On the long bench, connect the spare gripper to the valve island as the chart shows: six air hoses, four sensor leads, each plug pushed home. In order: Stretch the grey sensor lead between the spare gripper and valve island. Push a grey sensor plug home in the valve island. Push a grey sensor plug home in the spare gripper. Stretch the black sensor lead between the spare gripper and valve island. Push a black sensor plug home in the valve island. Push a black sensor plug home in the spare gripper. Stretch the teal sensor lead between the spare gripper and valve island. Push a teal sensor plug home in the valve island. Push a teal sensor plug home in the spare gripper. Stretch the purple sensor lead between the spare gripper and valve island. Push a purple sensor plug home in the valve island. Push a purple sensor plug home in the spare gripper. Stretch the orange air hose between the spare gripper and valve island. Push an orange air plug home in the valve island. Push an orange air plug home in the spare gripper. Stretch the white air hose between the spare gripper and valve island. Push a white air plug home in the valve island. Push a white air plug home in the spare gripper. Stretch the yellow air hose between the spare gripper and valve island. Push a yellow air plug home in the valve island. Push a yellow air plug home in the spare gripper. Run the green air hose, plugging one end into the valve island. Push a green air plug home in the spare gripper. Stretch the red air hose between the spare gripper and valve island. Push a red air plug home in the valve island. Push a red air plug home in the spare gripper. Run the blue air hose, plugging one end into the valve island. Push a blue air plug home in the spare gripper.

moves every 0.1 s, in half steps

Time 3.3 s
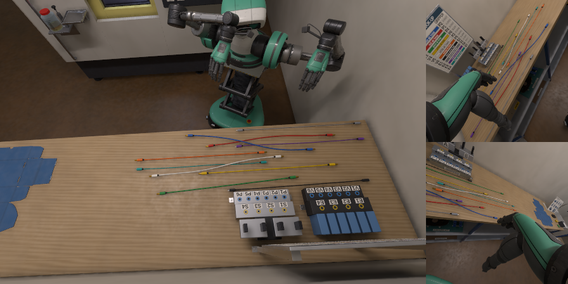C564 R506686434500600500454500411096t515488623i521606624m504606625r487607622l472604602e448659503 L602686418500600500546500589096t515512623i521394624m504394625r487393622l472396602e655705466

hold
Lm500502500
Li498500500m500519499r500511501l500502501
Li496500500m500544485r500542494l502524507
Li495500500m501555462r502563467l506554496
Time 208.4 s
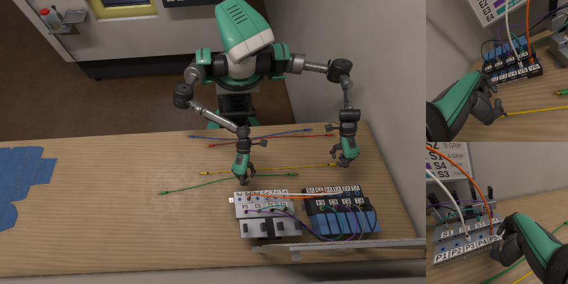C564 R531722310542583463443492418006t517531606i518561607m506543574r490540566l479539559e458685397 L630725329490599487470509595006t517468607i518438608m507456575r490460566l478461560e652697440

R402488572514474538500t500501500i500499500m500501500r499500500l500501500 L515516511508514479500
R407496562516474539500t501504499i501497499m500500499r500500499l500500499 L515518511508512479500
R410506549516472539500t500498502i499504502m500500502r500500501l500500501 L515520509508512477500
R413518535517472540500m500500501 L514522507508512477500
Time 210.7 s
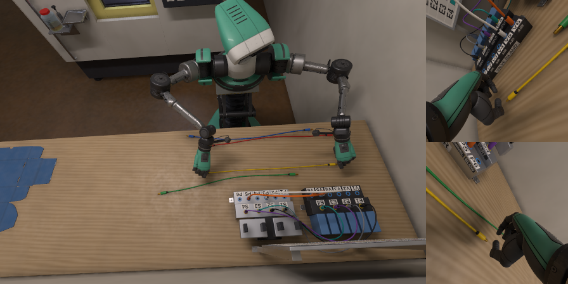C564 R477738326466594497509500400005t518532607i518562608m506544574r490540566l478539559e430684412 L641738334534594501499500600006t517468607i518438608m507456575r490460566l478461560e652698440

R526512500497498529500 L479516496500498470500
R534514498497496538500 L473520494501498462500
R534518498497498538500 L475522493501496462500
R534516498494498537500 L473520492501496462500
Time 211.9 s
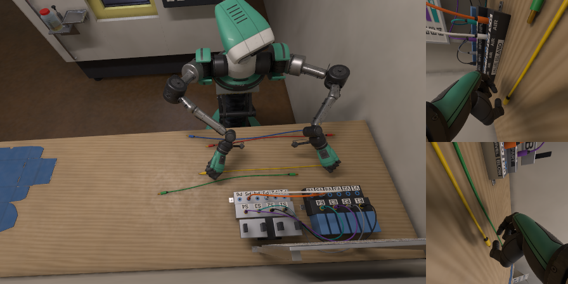C564 R485743325432573492512500401005t518532607i518562608m506544574r490540566l478539559e449681402 L634744333568573503496500600006t517468607i518438608m507456575r490460566l478461560e645697429

R499528503500496500500 L499528503500504500500
R500542504500496500500 L500540504
R499540503500496500500 L499538503500504500500
R500528500t500505500i500495500 L499528503500504500500t500495500i501505500
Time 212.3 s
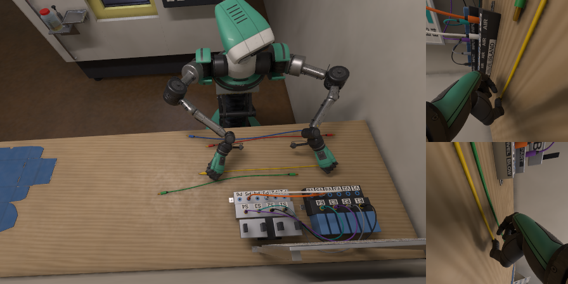C564 R485749325432573490514500401005t518532607i518562608m506544574r490540566l478539559e449683401 L634750333568573501498500600006t517468607i518438608m507456575r490460566l478461560e646699429

R500516500 L501516502e500498500
R501506502i501495500 L501506502i501506500
Ri501495500 Li500505500
Ri501495500 Li500505500
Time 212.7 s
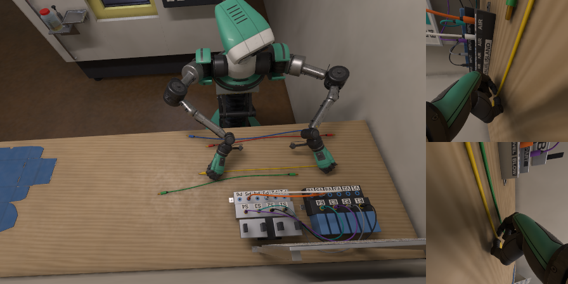C564 R485752326433573490515500401000t518537607i519556608m506544574r490540566l478539559e449684400 L634752333568573500499500600000t518463607i519444608m507456575r490460566l478461560e646699429

R500500500t500501500i501495500 Lt500499499i501505499
Rt500503500i501494499 Lt500497500i501506499
Rt499505499 Lt500495500
Rt500501499i500498499 Lt500496498i500504498m500500499
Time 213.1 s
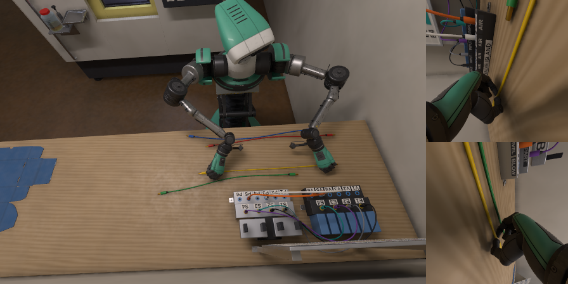C564 R485751325433573490515500401000t518537608i519554609m506544574r490540566l478539559e449684400 L634752333568573500499500600000t518463608i519446609m507456575r490460566l478461560e646699429

Rt500509494i501490494m500500499r500500499l501500499 L503504501t501487492i502513492m500500497r500500497l501499498
Rt502517489i503483488m500500497r500500497l501500497 Lt503480486i505519485
Rt503523484i505479483 Lt503477484i505521483m500500497r500500497l501499497
Ri504479484m500500497r500500497l501500497 Lm500500497r500500497l501500497
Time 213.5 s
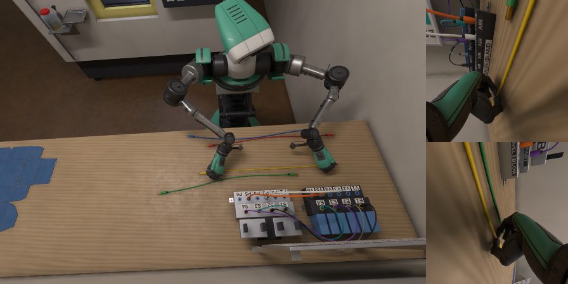C564 R485752326433573490515500401000t518537607i519553608m506544572r490540563l479539557e449684400 L634752333568573500499500600000t518462607i519447608m507456571r490460564l479460558e646699429

R503492501501500493500m500500497r500500497l500500498 L499494503501498506500i505521484m500500497
R508472508503502477500m500500497l500500498 L491474508499498524500m500500497r500500497l500500498
R514452513502504460500t502521485i504480485m500500497r500500497l500500498 L484454513498498540500t503479485m500500497r500500497l500500498
R517442519502506454500t502518489i504484489m500500497l500501498 L479442518496498547500t502482488i504517488m500500497l500500498
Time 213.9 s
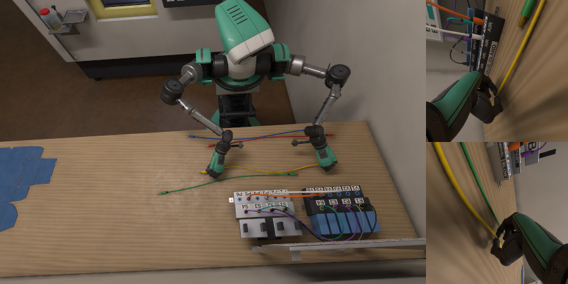C564 R487747327444582492513499401000t518537607i519553608m506544568r490540560l479539554e444683403 L632748334556583501498500600000t518462607i519447608m507456568r490460560l479460555e648698433

R519444520504506453500t501515490i503486490m500500497r500501497l500501498 L477442518496498547500t502484490i503515490m500500497r500499497l500499498
R524448520504506453500t501512493i503488493m500500497r500501497l500501498 L474444515496498547500t502486492i503513492m500500497l500499498
R530448520504506453500i502489493m500500497l500501498 L470448515499498548500t501488492i502512492m500500497r500499498l500499498
R534448523504506453500m500501498r499501498 L463448516499496548500t502485491i503514490m500499498r500499499
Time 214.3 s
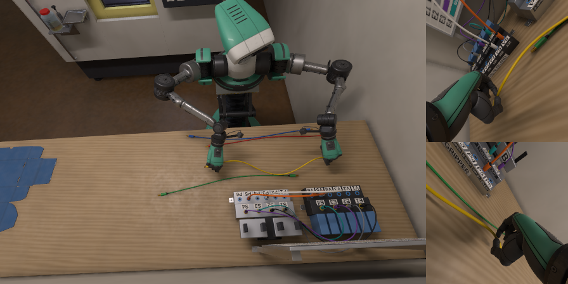C564 R494737331474596495509498400000t518537607i519553608m506544564r490541557l478541552e435683409 L625738338526597500496501600000t518462607i519447609m507456564r490459557l478459552e651698439

R536450524506506452500m500501498l500501499 L461448516498496546500t501487492i502513492r500499499l500499499
R541452524504506453500r500502499 L462448514496496547500t501487492i502513492m500499499r500499499l500499499e509494520
R545454518503508455500 L465452509497496545500t501488493i502512493r500499499e507492517
R551458513502508458500 L472456501497496543500i502512492r500498499
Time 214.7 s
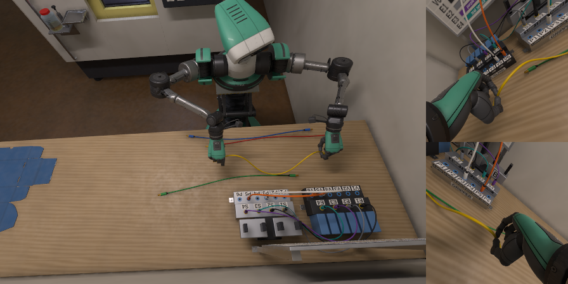C564 R503727336506600498504498400000t519537607i520553608m506545562r490543556l478542551e430683412 L616727341494600498493501600000t518463607i519447609m507455562r490458556l478458551e653697443

R556464504503508462500 L479462492497494538500
R564466497501510467500e517494488 L490466481495490535500
R573470488501512471500e533488480 L497468468495488530500
R581474481498514475500e545488472 L506474458494486527500
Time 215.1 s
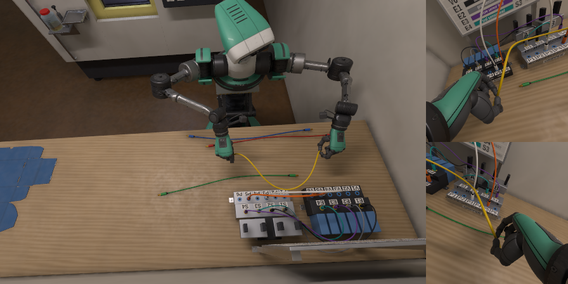C564 R517720336530595498496499400000t519537607i520553608m506545562r490543556l478542551e433683410 L613720337470595495487501599000t518463607i519447609m507455562r490457555l478458551e653697442

R586478472498514479500e554490468 L515478448494484522500
R592480465497514482500 L522482439494482518500
R597482463496516484500 L526482434494480516500
R598486460496518486500t501515491i502486491 L527488432493478514500t502485490i503514490
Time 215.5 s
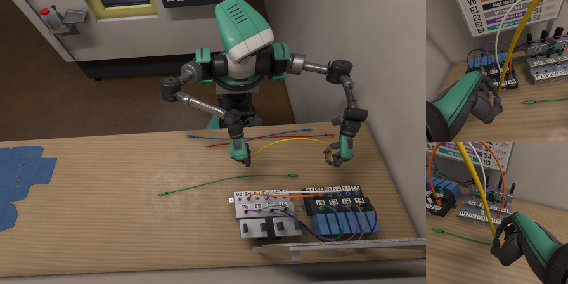C564 R536716329542591493486499401000t519537607i520553608m506545562r490543556l478542551e447681403 L616716325458590487475502597000t518463607i519447609m507455562r490457555l478458551e649696436

R594488460496518486500t501517490i502484489 L527488432493478514500t502483489i504516489
R586494461495518487500t502519488i503483487 L524494433493476514500t502481487i504518487
R573500467495520487500t502521486i504481486 L521500437491474515500t503479485i505520485
R557506471494522485500t503523484i505480484 L516510441491472515500t503477483i505521483e480498474
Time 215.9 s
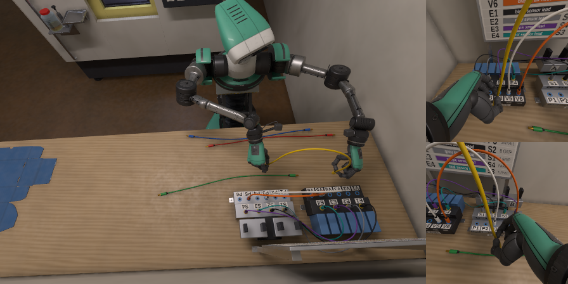C564 R554714321548586486473499404000t518537607i519553608m506545562r490543556l478542551e464681397 L620714310451584476459502591000t518462607i519447609m507455562r490457555l478458551e644696428

R541516474494524485500 L514518446491468515500
R527528476494526485500 L509526450489464515500
R516534480494528485500t503522485 L506538454489462515500
R506538482494530485500t502518489i504484489r499501499 L503544455490460517500
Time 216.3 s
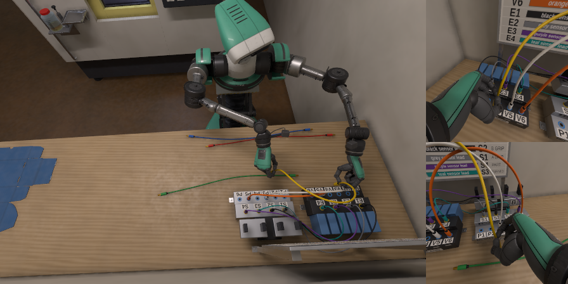C564 R561719315554580473456499410000t518538607i519553608m506545562r490543556l478542551e473683396 L622719299449576459439502579000t518462607i519447609m507455562r490457555l478458551e641697423

R501534487495526489500t501513492i503487492m500501499l500501499 L500538463491464515500
R499520494497514493500t501511493i502489493 L498522479492480508500
Lt503478485i505521484
Rm500500501l501499500 Lt503482488i504517488
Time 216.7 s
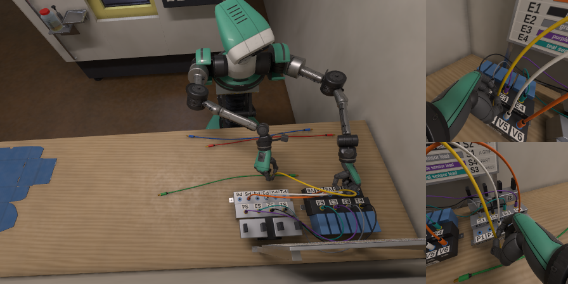C564 R561723313555576466446500416000t518537607i520553609m506546561r490544555l478543550e475685395 L622724293452570448427500568000t517462607i519447609m507455562r490457555l478458551e640698421

Rr500500501 Lt502486491i503513491m500499499r499499499l500499499
Lt502488493i503512493r499500499
Rl500500501 Ll501500500
R499500498 Lm500501501r500500501
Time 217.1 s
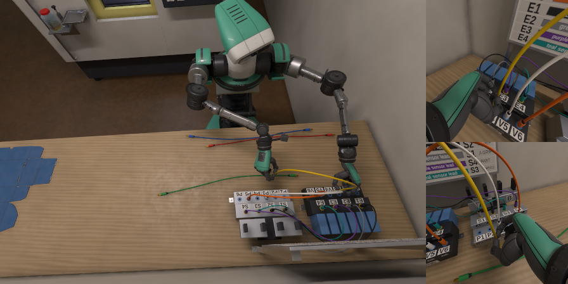C564 R561723313555576466446500416000t518537607i520553608m506546562r490543556l478542550e475685395 L622724294452570448427500568000t517463607i519447609m507454561r489456555l478457550e640698421

Lr500500501
hold
hold
L499510498
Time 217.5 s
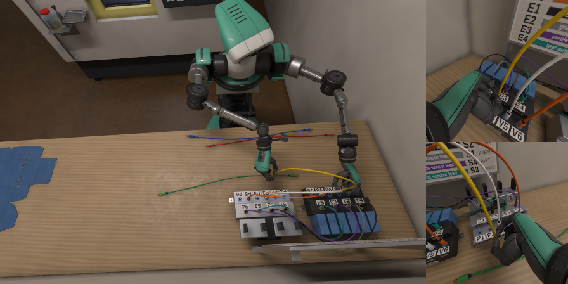C564 R561723313555576466446500416000t518537607i520553608m506546562r490543556l478542551e475686395 L622724294452571448427500568000t517463607i519447609m507455562r490457556l478458550e640698421

L499520494
L499524494
R498498501 L498520496
L500518500500498500500
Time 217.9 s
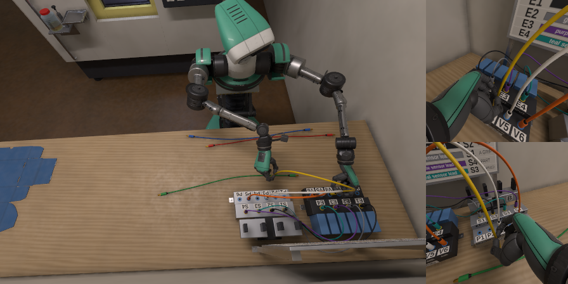C564 R561724313555576466446500416000t518537607i520553608m506546562r490543556l478542551e475685395 L622729292452571448427500568000t517463607i519447609m507455562r490457556l478458550e639700420

L499516503
hold
Lt502487492i503513491
Lt502485491i503515490
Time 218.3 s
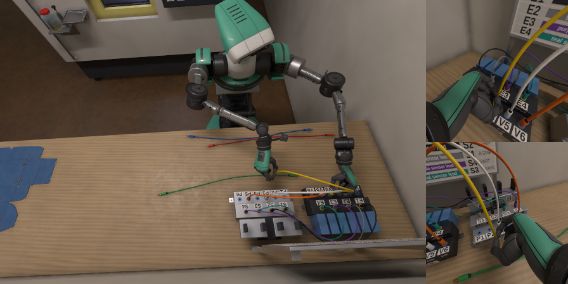C564 R561723313555576466446500416000t518537607i520553608m506546562r490543556l478542551e475685395 L622730293452570447426500568000t517463607i519447609m507455562r490457556l478458550e639700420

Lt502482489i504516488
Lt503480487i504518486
L498508501t503478485i505521484
L496514502t503477484i505521483
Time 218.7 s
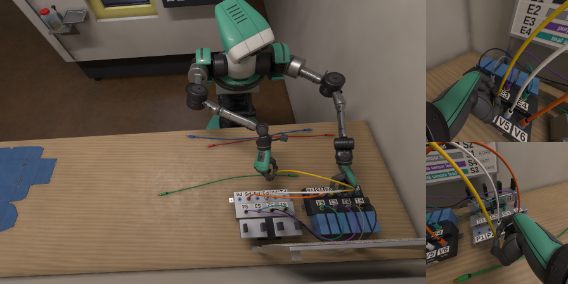C564 R561723313555576466446500416000t518537607i520553608m506546562r490543556l478542551e475685395 L622730293452570447426500568000t518462607i519447609m507455562r490457556l478458550e639701420

L496520502
L497526499
L497524499e498502496
L497530497e497500497
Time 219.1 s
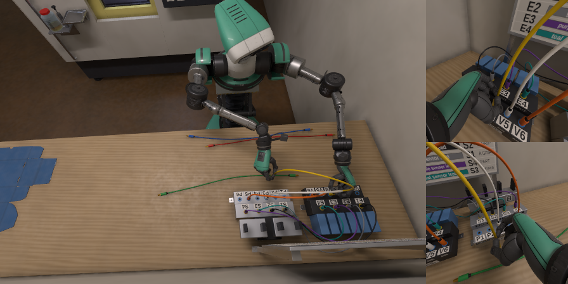C564 R561723313555576465446500416000t518537607i520553608m506546562r490543556l478542551e475685395 L621732293452570447426501568000t518462607i519447608m507455562r490457556l478458550e639701420

L498534496
L499538494
L499540494t503477485
hold
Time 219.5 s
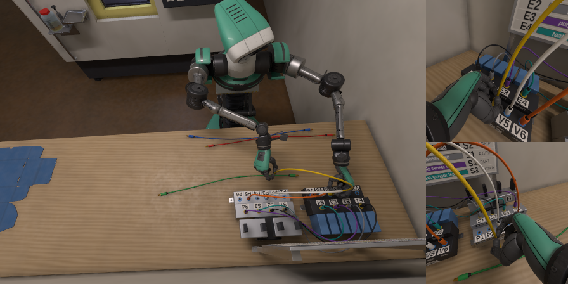C564 R561723314555576465446500416000t518537607i520553608m506546562r490543556l478542551e475685395 L621733293452570447426501568000t518462606i519447608m507455562r490457556l478458550e639701420

hold
L500532496
hold
hold
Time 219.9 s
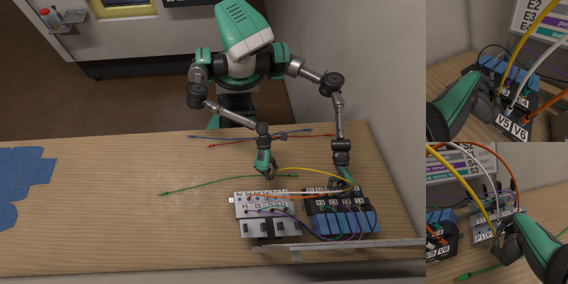C564 R561723314555576465446500416000t518537607i520553608m506546562r490543556l478542551e475685395 L621733293452569447426501568000t518462606i519447608m507455562r490457556l478458550e639701420

R482502488500504500500 L501520497
R462502482499506498500 L502510499t503478486i505521485l500500501
R449500478499506498500 L501508497t502484490i503514490m500501503r500501502l500501501
R448498481499506498500e464490507 L501508497t500498497i500499497m500502507r500502506l501503504
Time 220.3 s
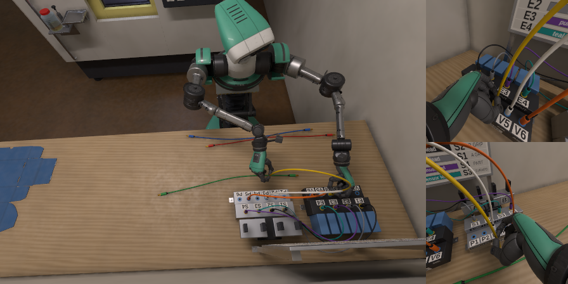C564 R554723311554576463444500417000t518537607i520553608m506546562r490543556l478542551e470685395 L621733293452570447426500568000t518463606i519447608m507455563r490457556l478458551e639701420

R449496483497506499500 Lt500508500i499489500m500501507r501504507l501502505
R449496483497508497500 Lt499510501i498487500r500502507
R449498483498508496500 L500504500t499511503i498488502m499500502l500500502
R447498483499506498500 L501496502t499505501i499495500m499500505r500500502l500500502
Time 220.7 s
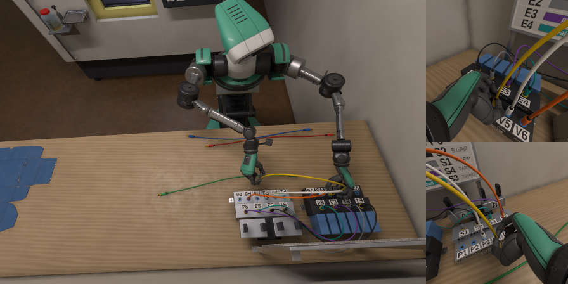C564 R544722307554574459440500420000t518537607i520553608m506546562r490543556l478542551e463684396 L621734292452571448426500568011t517472607i517435608m507457570r490460564l478460556e639701420

R447498483499506498500 L507484512t500501500i500499500r500500502
R447496483497506497500 L513474521t500499499i500501500l500500502
R448498485497506497500 L506468530502502499500
R448498485499506498500 L488466533502504499500t500499500l500500501
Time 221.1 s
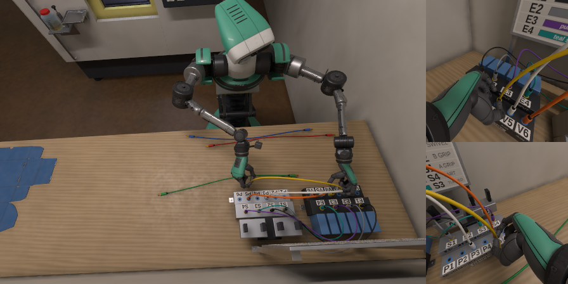C564 R533722304553572456436500423000t518537607i520553608m506546562r490543556l478542551e457685397 L623730296452571448427500568013t517473606i517433608m506457574r490460566l478460558e642700423

R452500484499506498500 L457472536504506498500i500501500l501500501
R456500479499506498500 L428480535503510497500
R464502476497506499500 L407488533503512497500e502486504
R474504474497504499500 L399490534505512496500l500501501e497484499
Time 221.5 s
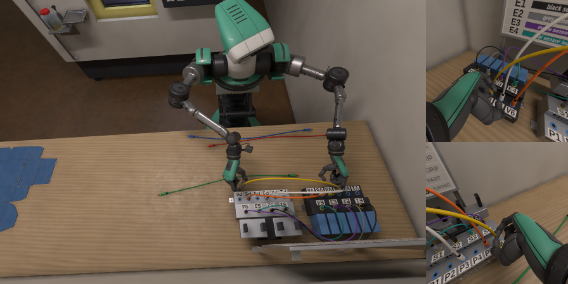C564 R524722299552571453433500425000t518537607i520553608m506546562r490543556l478542551e453686398 L610726303451573452431501572012t517472607i517434608m506457574r490460566l479460559e644698427

R485506470 L398490535505512496500e493484494
R492510466 L399492534505512496500e489484489
R498506466 L399488532503512497500
R500512470t501514492i502487491 L405492532506512498500
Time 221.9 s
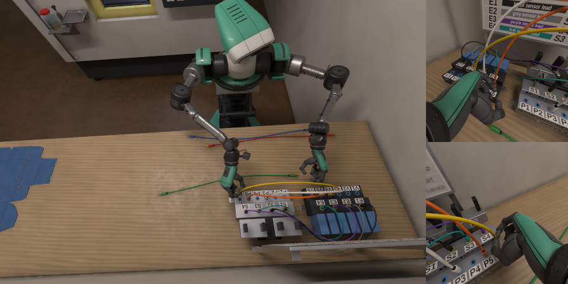C564 R522723292552571453433500426000t518537607i520553608m506546562r490543556l478542551e456688397 L590724311450575458436501577012t517472607i517434608m506457574r490460566l479461560e642694425

R502508480t501516490i502485489 L437496520504508498500
Rt501512493i502489493
L499500503
R501496502500502500500
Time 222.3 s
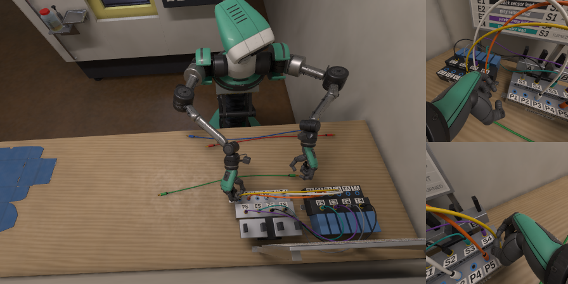C564 R522724290552571453433500426000t518537607i519553608m506546562r490543556l478542551e458689396 L582723314449576461439500579012t517472607i517434608m506457574r490460566l479461560e641694424

hold
hold
hold
hold
